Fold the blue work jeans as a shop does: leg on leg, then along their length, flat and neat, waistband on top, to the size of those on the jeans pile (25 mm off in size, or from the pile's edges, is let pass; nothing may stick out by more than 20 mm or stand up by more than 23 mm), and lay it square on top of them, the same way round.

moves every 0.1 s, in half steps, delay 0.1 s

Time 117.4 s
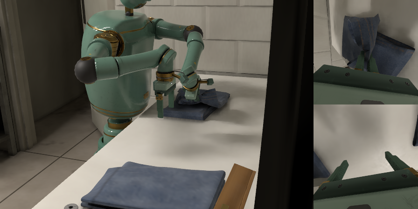C519 R502641627500600500462500408110e434591604 L542658709527569567474573436010e540587736

hold
L498498501502500499500
hold
hold
hold
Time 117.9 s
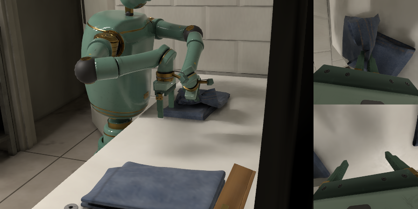C519 R502641627500600500462500408110e434591604 L542658709528568568474573437010e540587736

hold
L498500494498500501500
L494504490496500502500
L490508480493500503500
L487512473490500502500
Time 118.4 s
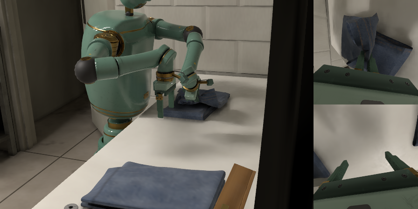C519 R502641627500600500462500408110e434591604 L542658708527570566474572435010e540588736

L484520472488500503500
L485524474487500505500
L491520482489500505500
L496512491493500503500
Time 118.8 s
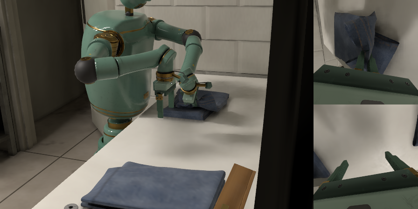C519 R502641627500600500462500408110e434591604 L539663702524576560471565429010e538593734

L498506496
L499500498498500501500
hold
hold
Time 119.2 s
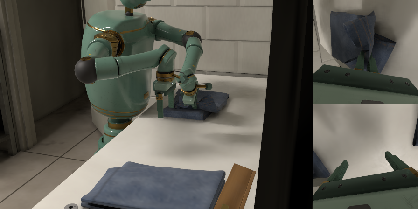C519 R502641627500600500462500408110e434591604 L539664701524577559471563428010e538593735

hold
L498498501498500501490
L497500499494500502524
L496498495488500503500
L494496490483500505531
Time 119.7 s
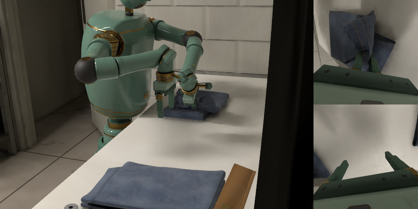C519 R502641627500600500462500408110e434591604 L538664701523580556470560426034e540593736

L492496480478500509500
L489498472474500511503
L486498467472500511500e518518523
L485498463470500512503e518522523
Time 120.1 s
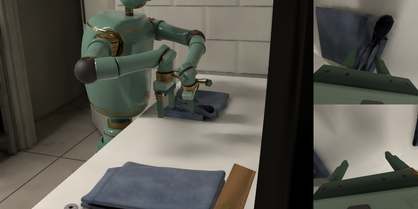C519 R502641627500600500462500408110e434591604 L536664695517590540466544417052e544595741

L484496461470500512500e515522520
L482494462470500512500
L485488463470500512500
L486480467472500511500
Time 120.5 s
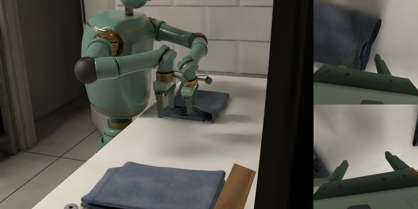C519 R502641627500600500462500408110e434591604 L532662687508598520463522410055e547599745

L492466482478500509500
L496456495483500507500
L500452504488500503500
L500452506493500503500
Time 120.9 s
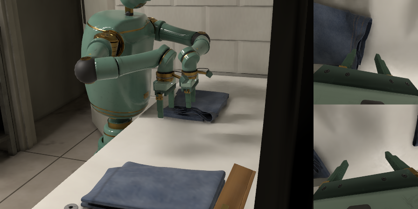C519 R502641627500600500462500408110e434591604 L531655684503600508463509408055e550597749

L500464506494500502500
L502478506
L502490504
hold
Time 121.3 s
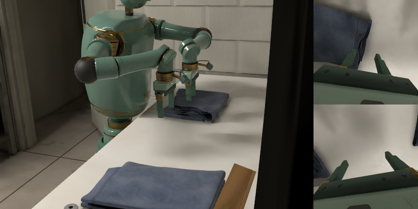C519 R502641627500600500462500408110e434591604 L532649685502600504463505407055e553593752

hold
R501500502500498500500
R502500506500496500500 L500498506
R505500513500492500495 L501498513
R511500526500486500500 L504500526498500501500
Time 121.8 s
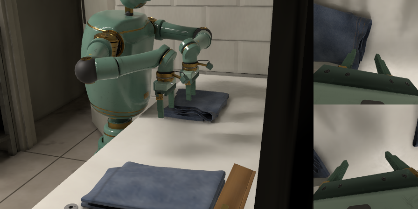C519 R503641628500600500464500407110e435591604 L532648686502600505463505407055e554592753

R519500535500478500500 L509500537498500501504e520510537
R523500545500472500495 L511500547
R525502550499470498500 L512500551498500501504
R526504552499468498495 L511502554
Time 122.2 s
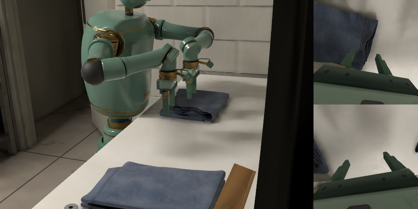C519 R506641634500600500477500403100e441592604 L534649693502600503462504407059e557593759

R528504553500468500500 L511500554499500503500
R528504553500466500495 L511500552
R526504552500468500500 L512502551499500503504
R526506552500468500495 L512502551e513512553
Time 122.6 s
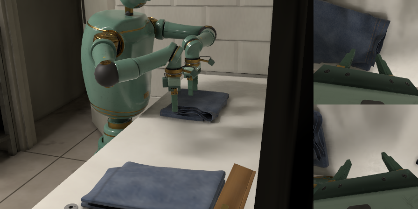C519 R512642645500600500501500400090e453595605 L536649704501600502462502407061e562593771

R526506552500468500500 L511502552e512508551
R526506552500466500495 L510502550500500500500e511504552
R526504552500468500500 L511502547498500501504
R527506554500468500495 L510502550
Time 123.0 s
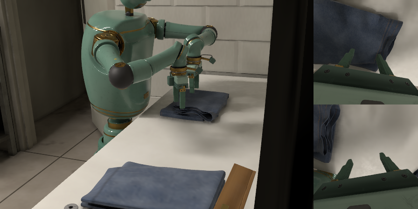C519 R517644656500600500525500403080e465598608 L539649715500600501462501407065e564595782

R527508556500468500500 L511504552
R529508559502468499495 L511504554
R530508563502468499500e558522537 L513506557500500500504
R530510568500466500495e563522543 L513510562
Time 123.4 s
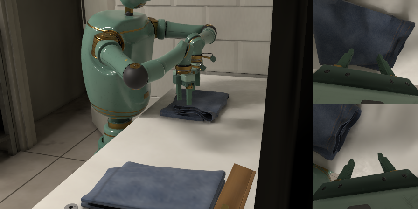C519 R524646669500600500550500413070e480602616 L541650727500600500462500407073e565596798

R531512570499466498500e560522545 L513512562
R533512569499468498495e557522550 L514514559
R532512567500468500500 L513516557502500499504
R528512562500468500495 L511516554
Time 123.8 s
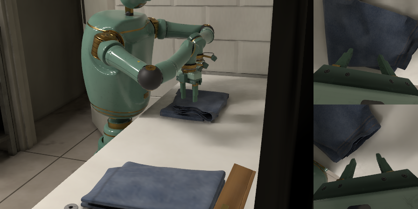C519 R530648682500600499567499426060e490606624 L544653738500600499462499407073e563598808

R526514558502466499500 L510516550
R522514549502468499495 L509516542e482516546
R519516540500468500500 L506518534500500500503
R513522531499470498495 L504524526
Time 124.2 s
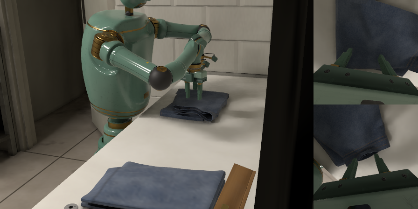C519 R536652695499600500584500446050e500610636 L546657749500600500462500407080e559601822

R507530523501474497500e502542525 L503532518
R504544516502482499495e492552523 L501548513
R504556509500490500500e487552521 L501556508
R502546506499496498495 L502548504
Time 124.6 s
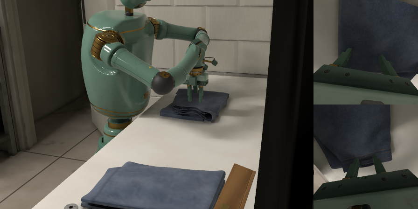C519 R538658699500600500592500460040e500617640 L547664753499600500462499407080e557605825

R499530503499498498500 L499530503
R498512501500498500495 L498514501
hold
R500498500500500500495
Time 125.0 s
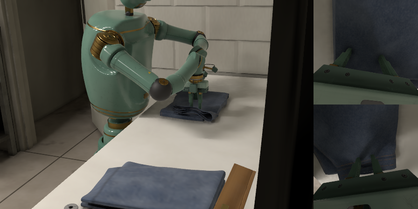C519 R539665700500600500593500463030e498623642 L547671753500600500462500408080e555609826

hold
R500500500500500500497
hold
R500502500
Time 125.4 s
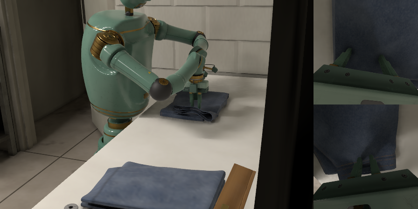C519 R539665700500600500593500463022e498623642 L547671753500600500462500407080e555609825

R498504496502502499500 L500502500
R497508493 L500504500502500499500
R496508491
R495506489
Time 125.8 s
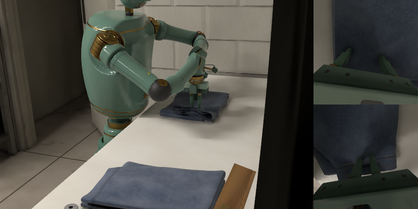C519 R539667699500600500593500462022e497624641 L547672753500600500462500407080e555610825

R495504489
R493504488
R493502488
R494502485
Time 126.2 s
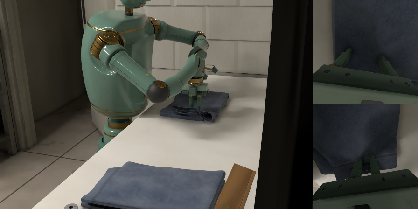C519 R538667697500600500593500462022e495625640 L547672753500600500462500407080e555610825

R495502487
R495502487
R495502487
R492504486
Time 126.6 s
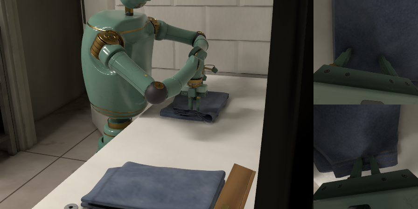C519 R537668694500600501593500462022e493625638 L547672753500600500462500407080e555610825

R492504486
R495504487
R495502489
R497502493
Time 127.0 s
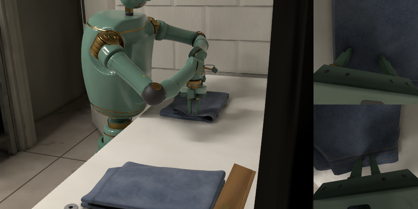C519 R535669691500600501593500462022e491625636 L547671753500600500462500407080e555610825

hold
hold
hold
R497504497
R495508493
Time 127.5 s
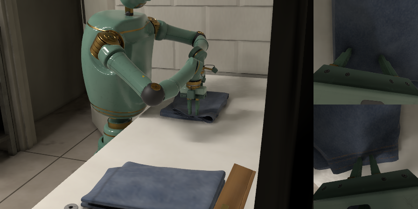C519 R535669690500600501593500462022e490626635 L547671753500600500462500407080e555610825

R495510489
R495512487
R495512487
R495512489
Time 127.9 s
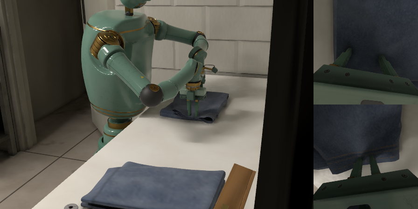C519 R534670689500600501593500462022e488627634 L547671753500600500462500407080e555610825

R496514491
R495514493
R496514495
hold
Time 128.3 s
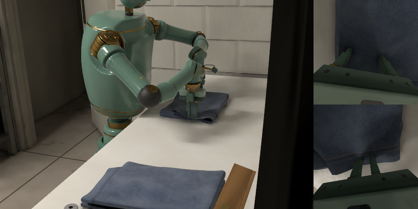C519 R534671688501600501593500462022e487627633 L547671753500600500462500407080e555610825

hold
R498514494
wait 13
R498500496498500501500
R498496494496500502500
R500482494
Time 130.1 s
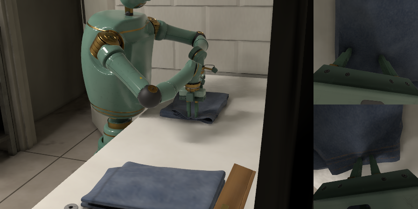C519 R534670688501600502593500462022e488627633 L547672753500600500462500407080e555610825

R502462495496500502500
R510452494496500502500
R522456491
R535470486
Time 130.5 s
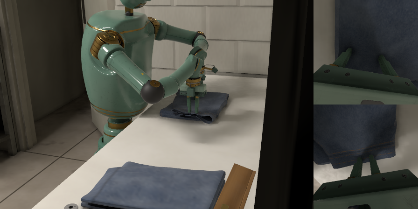C519 R535664687500600499593500462022e491621632 L547671753500600500462500407080e555610825

R542484481
R545494479e512500514
R545500479e511506517
R534504484e510506513
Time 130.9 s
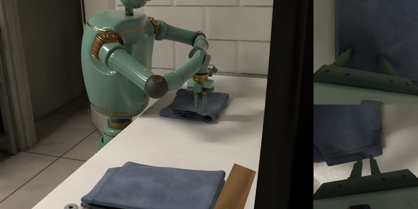C519 R544660683499600499593500462022e494617633 L547671753500600500462500407080e555610825

R520504490e506504508
R508502494e502502506
Re501502502
hold
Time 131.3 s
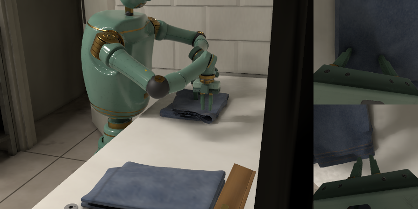C519 R549660681500600499593500462022e495618635 L547671753500600500462500407080e555610825

R500500500
R500502500
R503512501
R505526502
